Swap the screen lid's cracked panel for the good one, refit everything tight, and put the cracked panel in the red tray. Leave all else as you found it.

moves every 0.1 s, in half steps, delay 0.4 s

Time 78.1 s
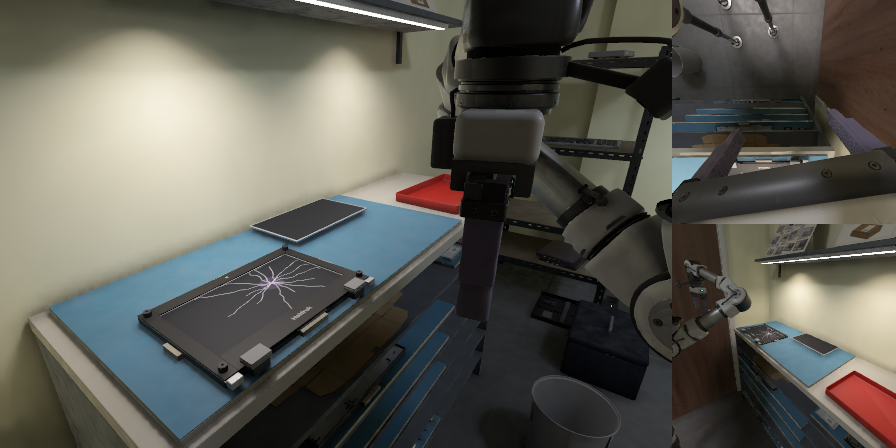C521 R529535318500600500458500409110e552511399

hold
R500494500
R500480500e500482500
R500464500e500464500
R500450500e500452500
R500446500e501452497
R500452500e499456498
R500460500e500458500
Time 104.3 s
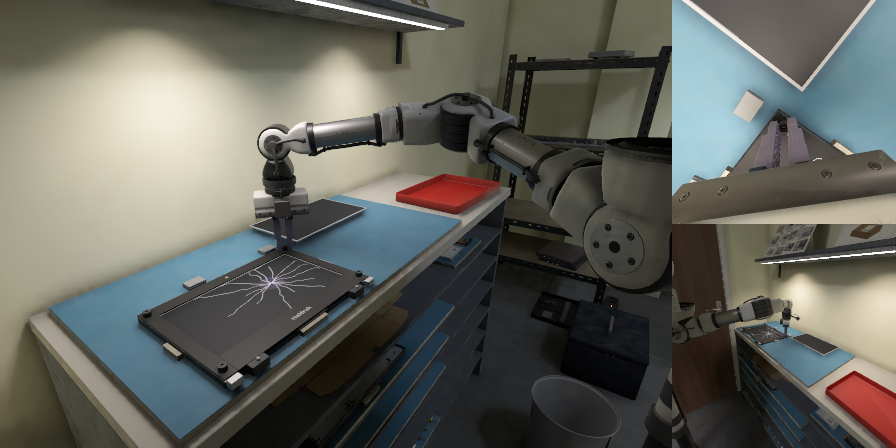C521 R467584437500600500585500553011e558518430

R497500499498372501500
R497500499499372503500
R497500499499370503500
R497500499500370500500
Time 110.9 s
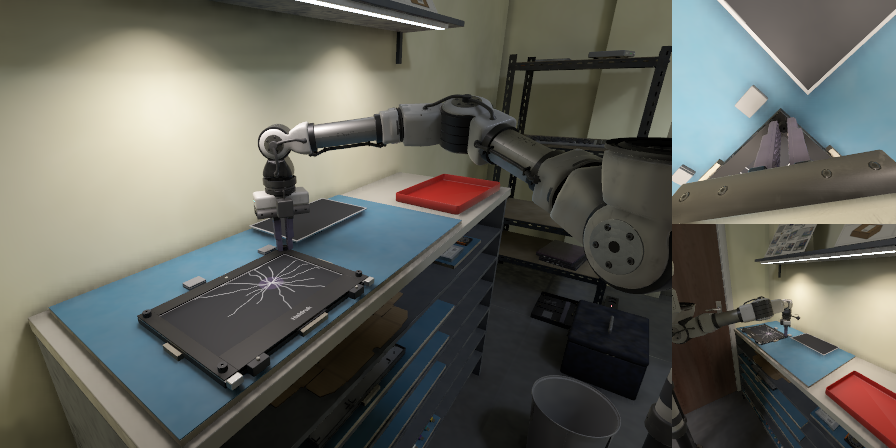C521 R467584437500600500577500564011e558519430

R497500499500372500500
R497500499500372500500
R497500499500372500500
R497500499500372500500
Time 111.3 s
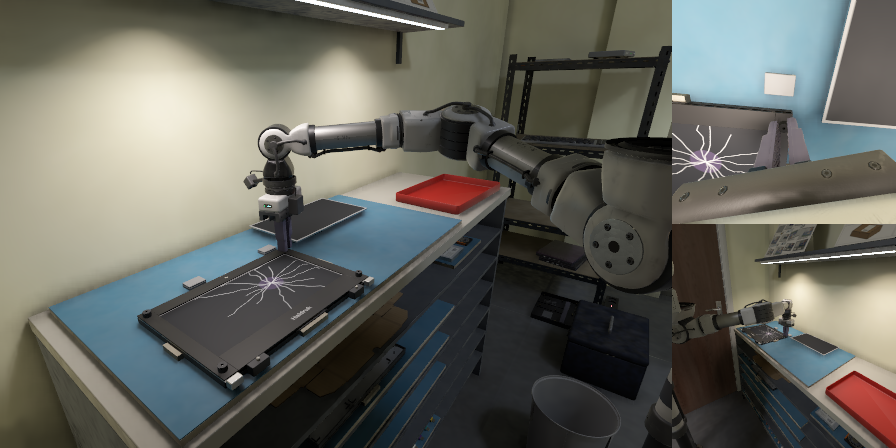C521 R467584438500600500499500600011e558522431

R497500499498372501500
R497500499498372501500
R499500498500372500500
R499500498500372500500
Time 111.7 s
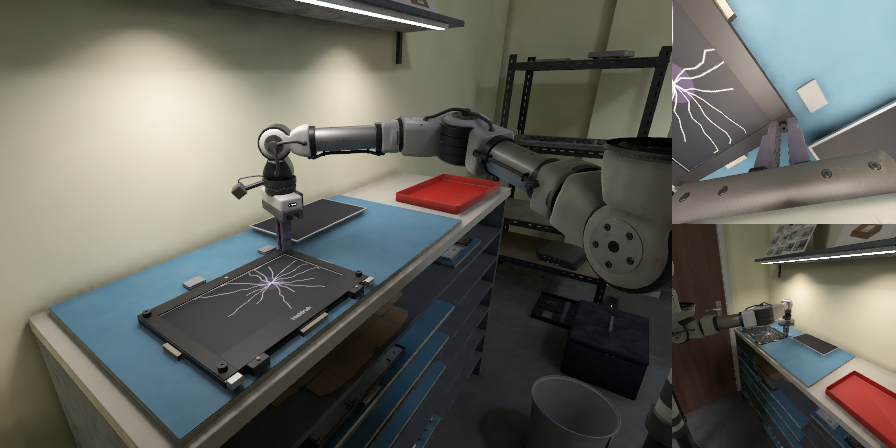C521 R467584438500600500429500570011e558525432

R499500498500372500500
R499500498500372500500
R499500498500372500500
R499500498500380500500
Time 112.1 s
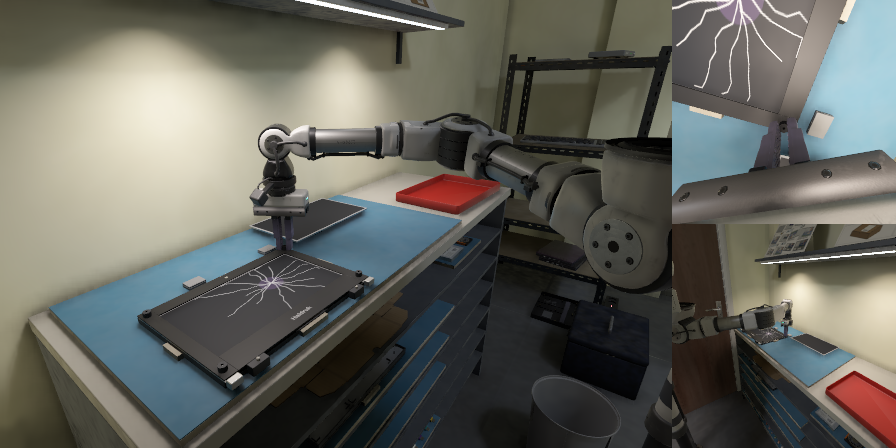C521 R467584438500600500401500489011e558528432

R499500498500422500500
R499500498500468500500
hold
hold
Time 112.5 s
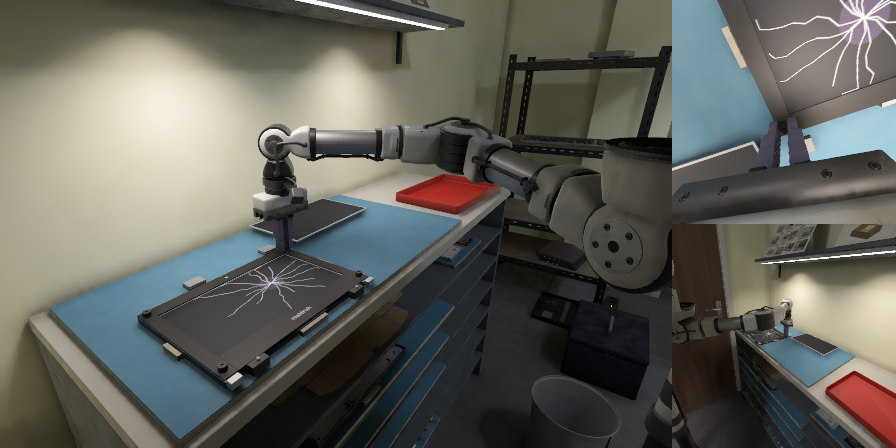C521 R467584438499600500445500417011e558530432

R499500498500502500510
R499500498500504500500
R499500498500506500500
R499500498500514500500
R500500500500554500500
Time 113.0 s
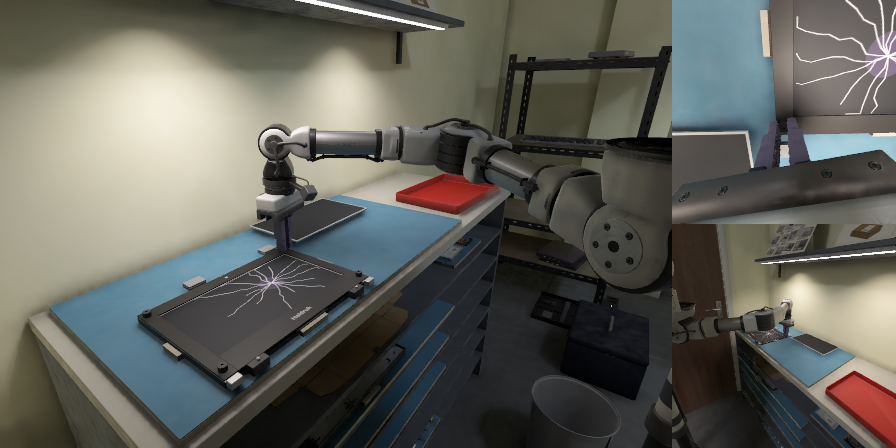C521 R467584438499600500457500410011e558530432

R501500502500598500500
R501498502500622500500
R501498502500626500500
R501498502500628500500
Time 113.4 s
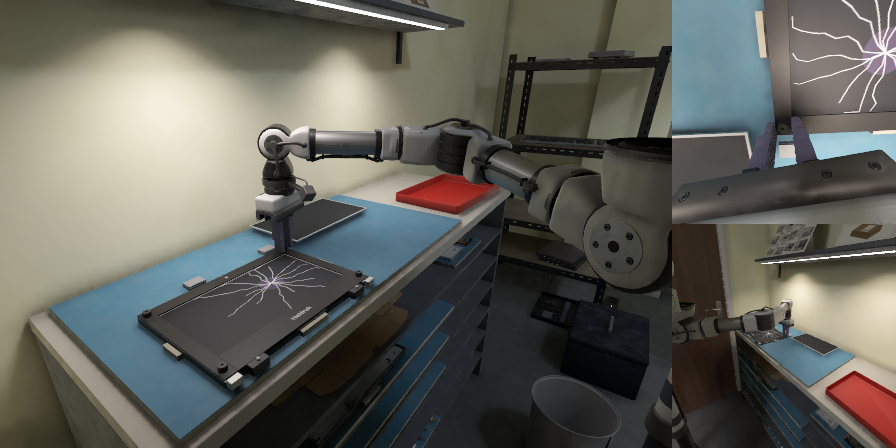C521 R467584437499600500443500418021e558530432

R500500500498628501500
R500500500498628501500
R500500500500628500500
R500500500500628500500
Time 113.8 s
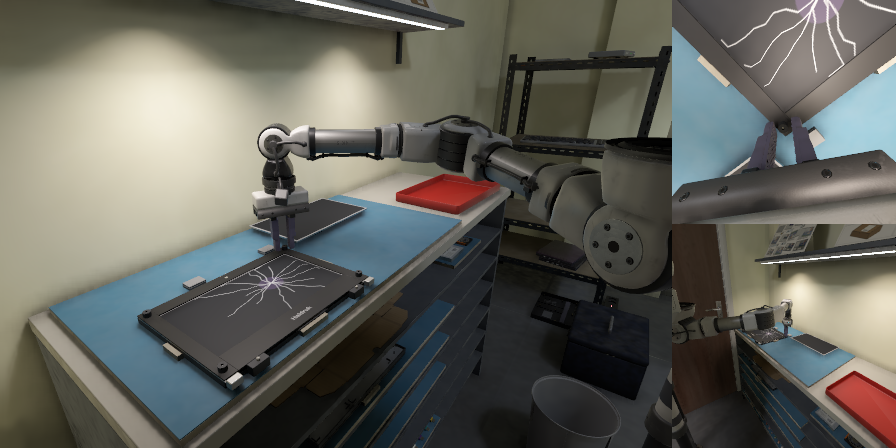C521 R467583438500600500402500479021e558527432

R500500500500626500500
R501500502500626500500
R500500500500628500500
R499500498500628500500
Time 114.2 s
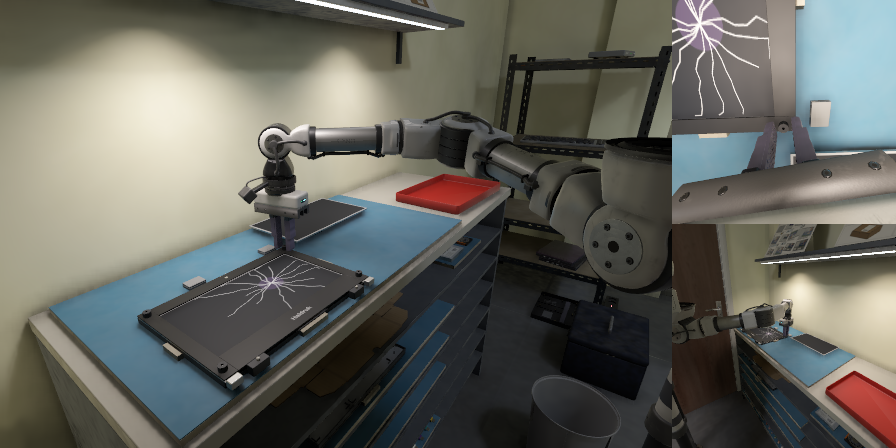C521 R467583438499600500422500563021e558525432

R502500499500628500500
R500500500500628500500
R501500502500628500500
R500500500500628500500
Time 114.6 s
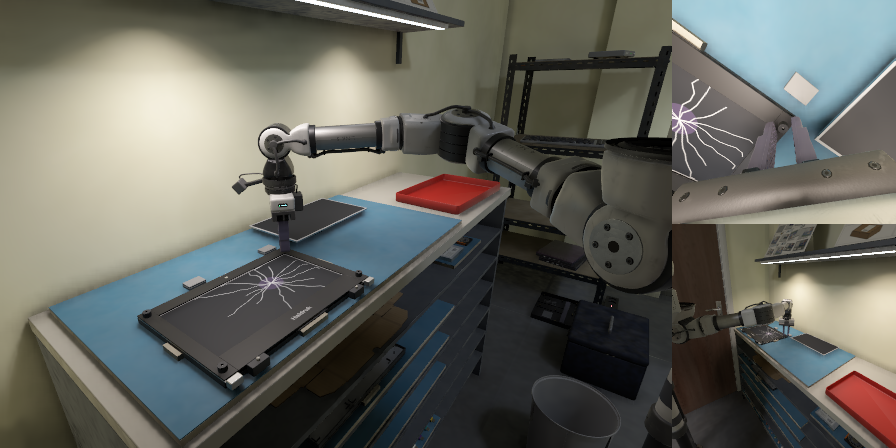C521 R467583438499600500511500599021e558522431

R500500500500628500500
R500500500500626500500
R500500500500626500500
R500500500500628500500
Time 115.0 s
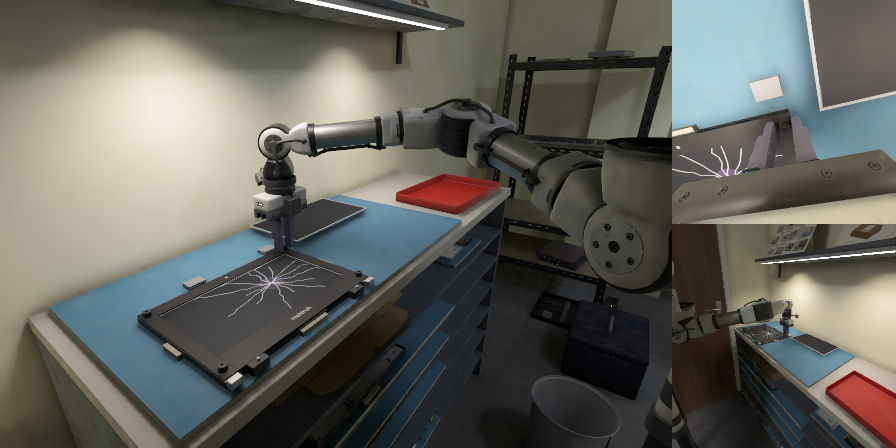C521 R467583438499600500584500554021e558519430

R500500500500628500500
R500500500500628500500
R500500500500620500500e499486494
R500498500498578501500
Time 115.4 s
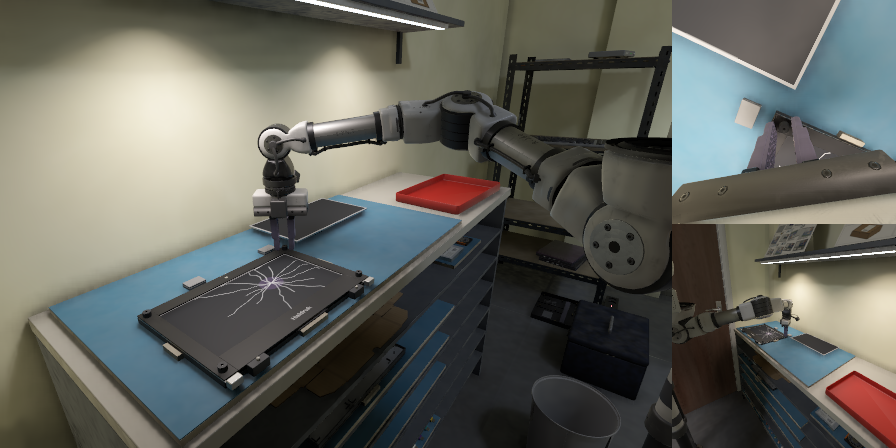C521 R467583438499600500595501469021e557515429

R500500500500532500500
hold
hold
hold
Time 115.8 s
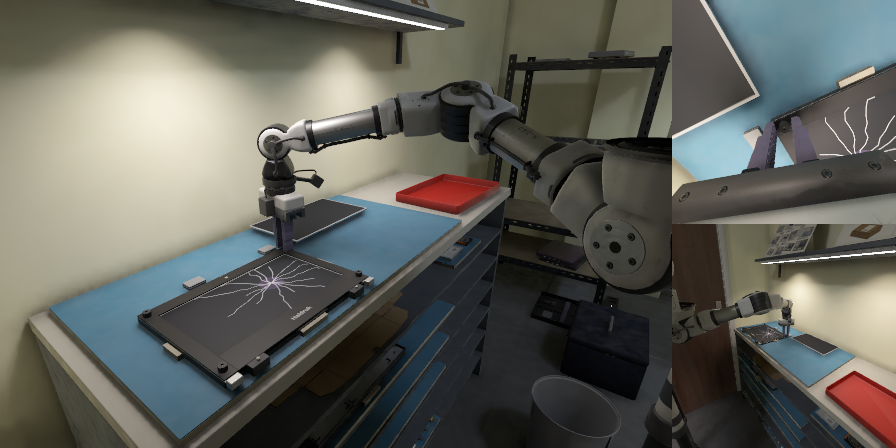C521 R467583438499600500549501413021e557512427

R503500501498498501487
R500500500498496501500
R500500500500494500500
R499500498500486500500
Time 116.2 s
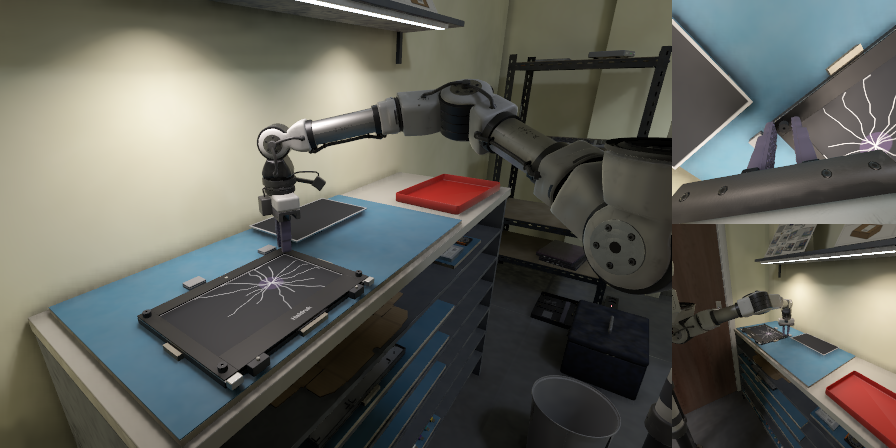C521 R467583438499600500544501410021e557511427

R500500500500446500500
R500500500500402500500
R500500500500378500496
R500500500500374500500
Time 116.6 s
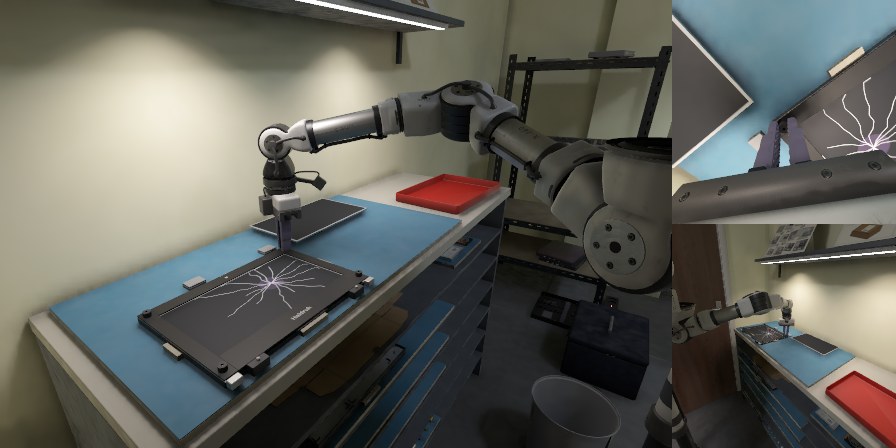C521 R467583438499600500551500414011e557512427

R500500500500374500500
R500500500500372500500
R500500500500372500500
R500500500500372500500
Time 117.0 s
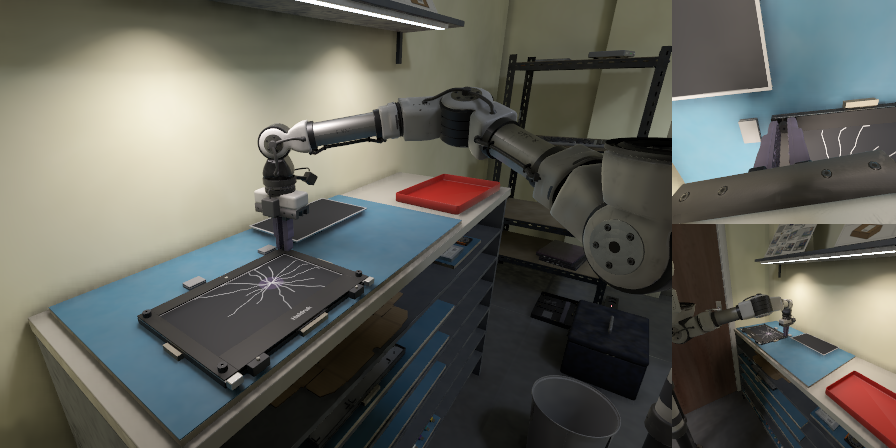C521 R467583438500600500598500480011e558516429

R500500500501372502500
R500500500500372500500
R500500500500372500500
R500500500500374500500
